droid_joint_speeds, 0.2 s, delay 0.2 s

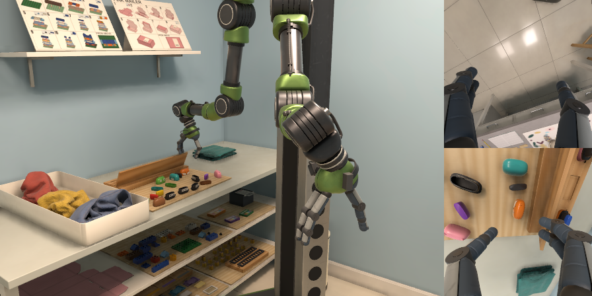R joints 67 2 87 -13 -113 -22, 209 -572 126, 10 -20 -97, 68 -70 21, 68, tips 0 -43 146, 12 43 147, -12 42 146. L joints 65 32 67 -39 -113 -76, 254 741 270, 0 0 -100, -100 0 0, 126, tips 0 75 145, 12 -74 147, -12 -74 147. Torso joints 815. Base. Camera 732 1392 632, -33 -92 -23, -94 34 -1

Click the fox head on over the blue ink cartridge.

[-0.19, 0.02, -0.30, -0.54, 0.87, -1.15, 0.45, 0.000, 0.000, 0.000, 0.000, 0.000, 0.000, 0.000, 0.000, 0.000, 0.01, 0.00, 0.00, 0.00, 0.00, -0.01, 0.00, 0.000, 0.000, 0.000, 0.000, 0.000, 0.000, 0.000, 0.000, 0.000, 0.000, 0.000, 0.000, 0.00]
